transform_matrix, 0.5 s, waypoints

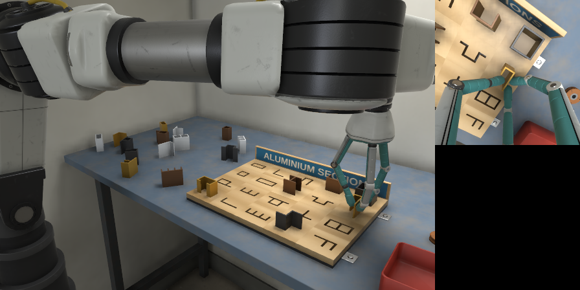R 508 -484 847, 3 2 -100, 8 -100 -2, 8, tips 0 -12 200, 8 6 200, -8 6 199. Base. Camera -139 -729 1217, 66 67 -35, 71 -71 -2
matrix: 0.996 0.083 0.028 0.508 0.083 -0.996 0.020 -0.484 0.030 -0.018 -0.999 0.847; gripper: 0.008; thumb: 0.000 -0.012 0.200; index: 0.008 0.006 0.200; middle: -0.008 0.006 0.199
base: 0.000 0.000 0.000

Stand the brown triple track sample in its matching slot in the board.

matrix: 1.000 -0.003 0.031 0.486 -0.004 -1.000 0.011 -0.428 0.031 -0.011 -0.999 0.876; gripper: 0.013; thumb: 0.000 -0.013 0.200; index: 0.011 0.007 0.200; middle: -0.011 0.007 0.199
